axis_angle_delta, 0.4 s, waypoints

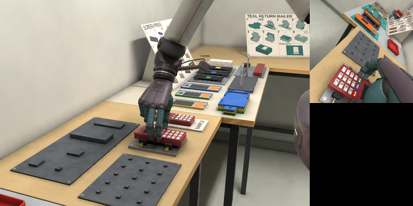R 477 -67 37, 1 1 -100, -1 100 1, 53, tips 15 10 124, 24 79 125, 6 78 125, -10 43 56, -22 42 51. Base. Camera 195 695 385, 35 -88 -31, -93 -37 1

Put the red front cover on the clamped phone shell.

position: -0.1 -0.1 0.0; rotation: -0.37 0.93 -0.03 0.5; gripper: 5.3; thumb: 0.0 -0.1 0.0; index: 0.0 0.1 0.0; middle: 0.0 0.1 0.0; ring: 0.0 -0.1 0.0; little: 0.0 0.0 0.0
